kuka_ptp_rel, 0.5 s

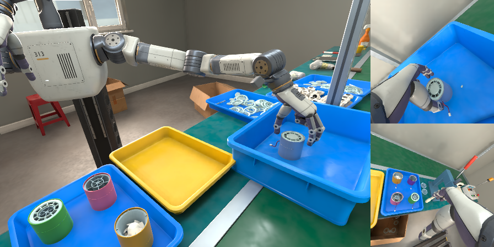R joints 107 7 -77 93 -109 101 -98, 515 78 310, 0 0 -100, 100 0 0, 96, tips 15 -12 123, 21 106 124, 4 106 125, -13 107 122, -28 104 102. L joints 42 70 -23 54 59 -60 10, 536 752 75, 0 0 -100, -81 -59 0, 78, tips 15 0 125, 24 -93 126, 7 -94 126, -10 -40 65, -22 -39 58. Torso joints 569. Base. Camera 983 382 398, -88 10 -46, 15 98 -8

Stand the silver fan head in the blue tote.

R: PTP_REL {A1 0.03, A2 -0.02, A3 0.01, A4 0.03, A5 0.02, A6 0.04, A7 0.05}
L: PTP_REL {A1 7.86, A2 2.68, A3 0.80, A4 4.12, A5 -1.77, A6 -10.29, A7 -0.03}
L: GRIP(78.2)
